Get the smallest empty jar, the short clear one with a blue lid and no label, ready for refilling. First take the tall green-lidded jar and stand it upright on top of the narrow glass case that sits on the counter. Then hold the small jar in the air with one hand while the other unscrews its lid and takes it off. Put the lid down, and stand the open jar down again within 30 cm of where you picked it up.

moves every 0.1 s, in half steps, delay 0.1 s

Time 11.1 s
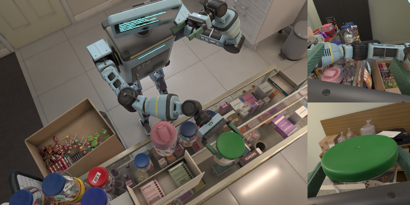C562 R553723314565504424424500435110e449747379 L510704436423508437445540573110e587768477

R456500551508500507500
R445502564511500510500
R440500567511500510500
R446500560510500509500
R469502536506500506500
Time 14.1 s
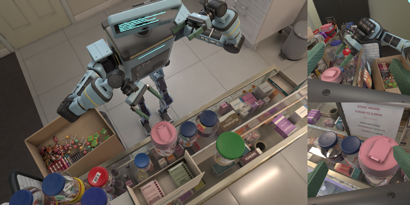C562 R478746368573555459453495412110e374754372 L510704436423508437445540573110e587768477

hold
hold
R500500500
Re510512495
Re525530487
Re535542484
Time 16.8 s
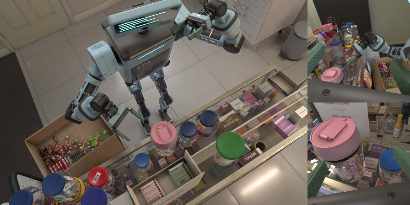C562 R454769348576543451447496415110e361802389 L509704436423508437445540573110e587768478

R458582455496506488500e490580581
R461586458496508488500
R468586462494510487500
R478576470496508488500
R488556479497506491500
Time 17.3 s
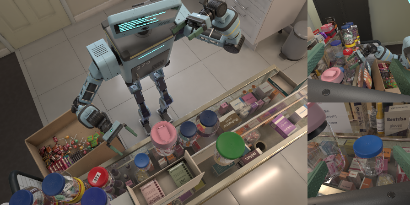C562 R443791336577531444442499419110e359822411 L509704436423508437445540573110e587768477

R495528490
hold
hold
hold
hold
R516520490499500497484
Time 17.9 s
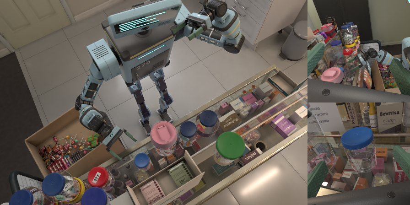C562 R441798334577527442440500420110e361827417 L510704436423508437445540573110e587768477

R532542479496498494500
R544556468496498494500
R550558462496500494500
R556544459496500494500
R557528462
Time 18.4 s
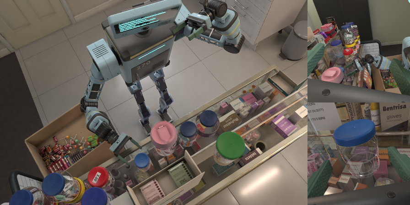C562 R450809327578522442440500420094e368831416 L510704436423508437445540573110e587768477

R547516467
R533510475
R517506487
hold
hold
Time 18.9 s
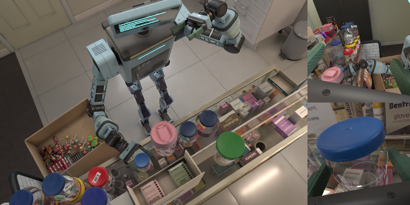C562 R461814319579521442440500420094e378833410 L510704436423508437445540573110e587768477

R499500502500500500466
hold
hold
hold
hold
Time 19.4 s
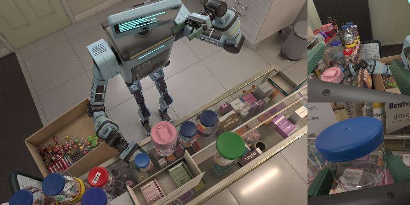C562 R461814319579521442440500420075e378833410 L510704436423508437445540573110e587768477

hold
R491480510499498504500 L483514480490500484500
R480460523496496507500 L466528457477502467500
R474444536491492514500 L454534443463504452500
R473434544487488519500 L450540435452508440500
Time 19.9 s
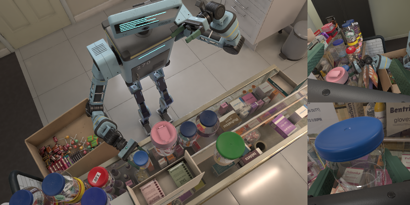C562 R459810322579522442442497419073e375831410 L506707432423512437451553570110e585767474

R478432547484486522500 L448542434448512434500
R482438547484484524500 L448544434448514434483
R487444544484484524500 L448542434450516435500
R491448541484484524500 L449542432450518435500
R493452540484484524500 L448542434450520435500
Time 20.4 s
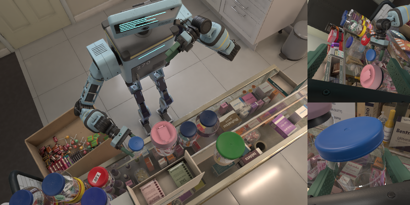C562 R454792334580531449455474414073e362820405 L492719413427527437504593536093e577765461

R493454540484482524500 L450542435452524434500
R494456538483482526500 L450542435454526434500
R494458536483484526500 L450544435454528434500
R496460537486484525500 L449544437456532435500
R496460537486484525500 L449544437458534436500
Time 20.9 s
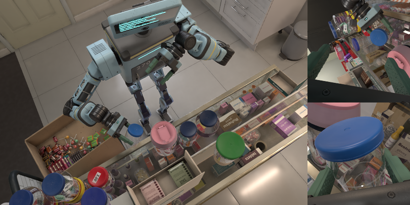C562 R452780345578543455478452415073e354804397 L478731395434543438563576486093e566759451

R497458535484484524500e492444474 L451546438457536438500
R498460533484484522500e496446475 L453548438461538439500
R497466528487488519500 L454550441469534446500
R497476522491492514500 L457550446479528455500
R498486512496494507500 L464542456490518467500
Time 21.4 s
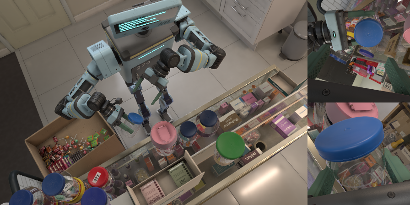C562 R451770355573554459502438422073e352788390 L464744378443557441579520442093e552753442

L475532468496508480500
R500500500 L487518483499502491500
L497506495
hold
hold
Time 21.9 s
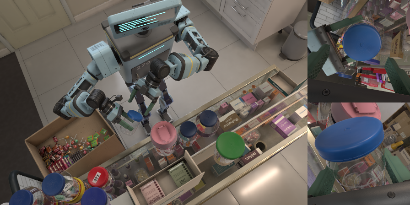C562 R451768356573555460506437423073e352786389 L458752370448564443575503434093e544751439

L490520486
L480540472
L478542470
L484530478
L491518489
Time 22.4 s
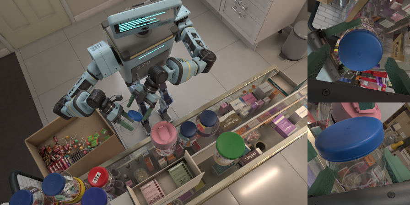C562 R451768356573555460506437423073e352786389 L455758366448564443575503434093e541754437

hold
hold
L502500501500502500470
hold
hold
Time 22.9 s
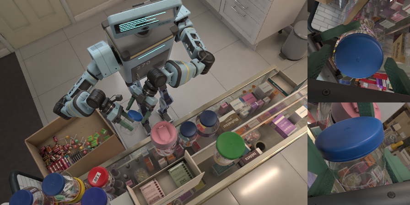C562 R451768356573555460506436423073e352786389 L454760365448564443575503434083e540756437

L500498500
hold
hold
L500500500512484515500
L500500500526468530500
L500498500541452543500e493518496
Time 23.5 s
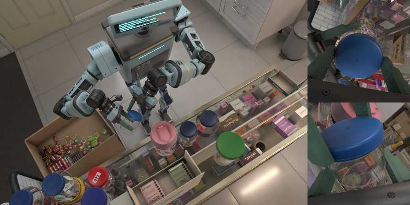C562 R451768356573555460506437423073e352786389 L454760365448564444578508438076e540756437

L500498500551438555500
R500500500 L500500500556432561500
L502498501558430561500
L502500501558430561500
L502500501557432563500e487528496
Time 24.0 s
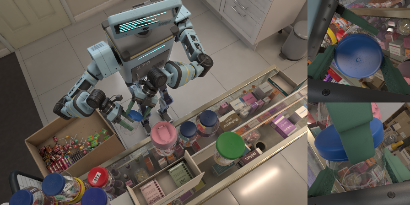C562 R451768356573555460505437423073e352786389 L454760365448564443576565503076e538760435

L502500501557432563500
L502500501558432561500
L502502501558432561500
L502500501560432562500
L502500501560432562500e476526496
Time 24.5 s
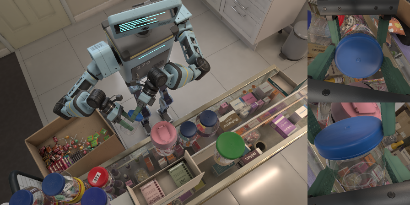C562 R451768356572556459505437423073e352786389 L454760365448563443505569572076e534767435

L502500501558432561500
L499502502558432561500
L501502503558432559500
R500498500498500499500 L501500503558432559500
L499500502556434559500e490508499
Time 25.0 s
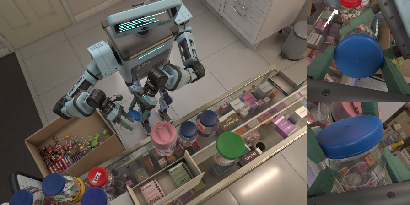C562 R451768356573556460506437423073e352786389 L454760365448563443430506571076e528774434

L499500502556434559500e503496499
L499500502555434558500
L499500502555436558500e498500499
L499500502555436558500e500498500
L500500500555434558500e502494501
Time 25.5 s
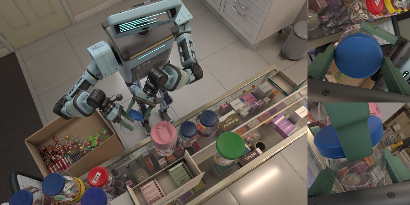C562 R451768356573555459506436424073e352786389 L455760365448563443421438504076e527776434

L500502500556434559500e500498500
L499500502555436556500e503496499
L499500502553436555500e501498498
L501496503545444549500e511488499
L501496503532460536500e522476503
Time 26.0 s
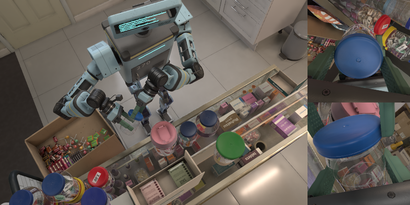C562 R451768356573555459506436423073e352786389 L455760365448564444482427434076e527775434

L501498503520476521500e522476503
L501498503510490509500
hold
hold
L513486513
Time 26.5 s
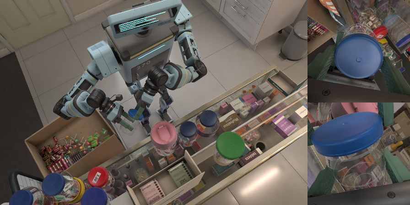C562 R451768356573555459506436423073e352786389 L455759366448564444510439421076e531771434

L529472526
L554470535503498499500
R501502498 L575480535508494496500
R499510491504502495500 L592502526512492496500
R498520487508506490500 L601522514515490494500
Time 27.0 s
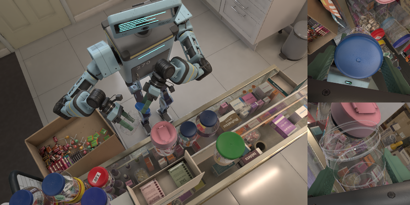C562 R451768356573555459506436423073e352786389 L466754372450566444511441420076e539770436

R496530480509508486500 L604532509517488493500
R495534477509510484500 L604534511517488493500
R495536475511512485500 L605534514517486493500
R496536473511512485500 L604532516517486493500
R496534473512512483500 L604530517515488492500
